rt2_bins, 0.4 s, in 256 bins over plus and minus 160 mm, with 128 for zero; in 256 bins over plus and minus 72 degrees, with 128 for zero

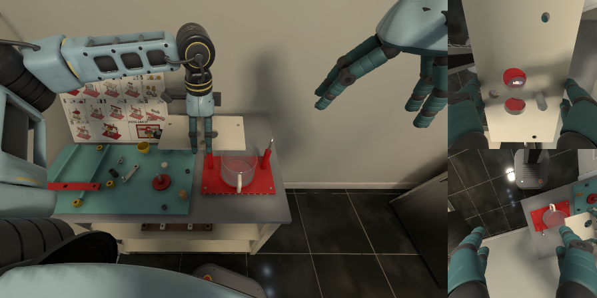R 403 -118 420, 0 0 -100, 0 100 0, 112, tips 19 -66 131, 19 66 131, -19 66 131, -19 -66 131. L 447 186 224, -1 1 -100, 95 30 0, 112, tips 19 70 128, 19 -70 128, -19 -70 129, -19 70 128. Base. Camera 126 24 584, 60 19 -78, 30 -95 0

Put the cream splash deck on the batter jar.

0 128 127 128 128 128 128 0 128 128 128 128 128 128 128 128 128 128 128 128 139 72 114 128 128 128 6 128 128 128 128 128 128 128 128 128 128 128 128 128 128 128
